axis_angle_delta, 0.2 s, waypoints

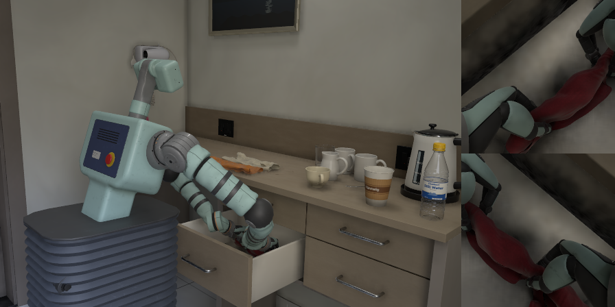R 575 -237 517, 34 15 -93, 94 0 34, 2, tips 11 27 105, 14 41 105, 2 42 106. L 576 -104 517, 33 -16 -93, -94 0 -34, 3, tips 13 -26 105, 17 -41 105, 3 -41 106. Base. Camera -674 -1306 1259, 67 71 -20, 73 -69 2

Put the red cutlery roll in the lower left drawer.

right position: 0.0 0.0 -0.1; rotation: 0.15 -0.18 -0.97 0.1; gripper: 0.0; thumb: 0.4 2.0 -0.6; index: 0.2 -1.1 -0.5; middle: 0.2 -0.7 -0.4
left position: 0.0 0.0 -0.1; gripper: 0.0; thumb: 0.2 -2.1 -0.7; index: 0.0 1.1 -0.5; middle: 0.1 0.6 -0.3
base: 0.0 0.0 0.0
